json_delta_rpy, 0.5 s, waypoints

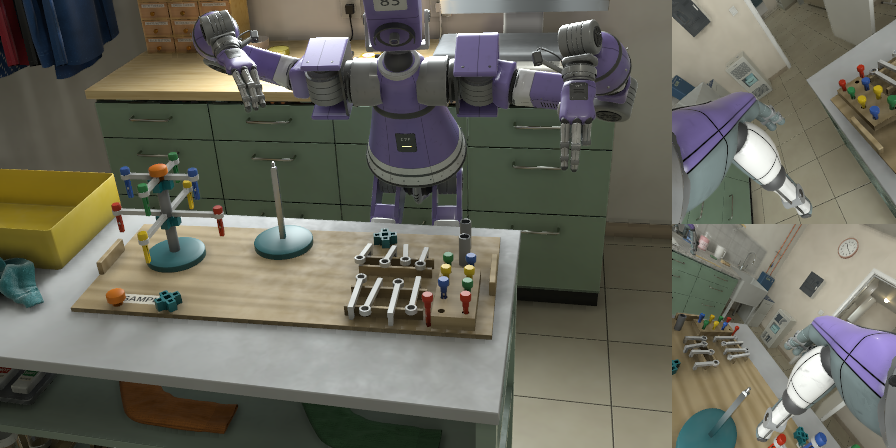R 361 -289 340, 31 21 -93, 76 53 37, 96, tips 15 -12 123, 21 106 124, 4 106 125, -13 107 122. L 454 388 275, 0 0 -100, -100 0 0, 96, tips 15 12 123, 24 -105 124, 6 -106 125, -10 -40 67. Base. Camera 1936 301 934, -85 -23 -48, -22 97 -9

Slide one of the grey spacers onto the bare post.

{"right": {"position": {"x": -7.1, "y": -31.3, "z": -35.3}, "grip": 0.74, "thumb": {"thumb_x": 0.2, "thumb_y": 17.8, "thumb_z": 1.3}, "index": {"index_x": -0.1, "index_y": -18.0, "index_z": 1.4}, "middle": {"middle_x": 0.0, "middle_y": -16.5, "middle_z": 0.0}, "ring": {"ring_x": 0.1, "ring_y": -16.8, "ring_z": 0.1}}, "left": {"position": {"x": -14.1, "y": -50.2, "z": -37.6}, "rotation": {"roll": -6.7, "pitch": 0.0, "yaw": -12.4}, "grip": 0.73, "thumb": {"thumb_x": 0.1, "thumb_y": -18.5, "thumb_z": 1.3}, "index": {"index_x": -0.1, "index_y": 18.8, "index_z": 1.2}, "middle": {"middle_x": 0.0, "middle_y": 16.5, "middle_z": 0.0}, "ring": {"ring_x": -0.2, "ring_y": 0.2, "ring_z": 0.5}}}
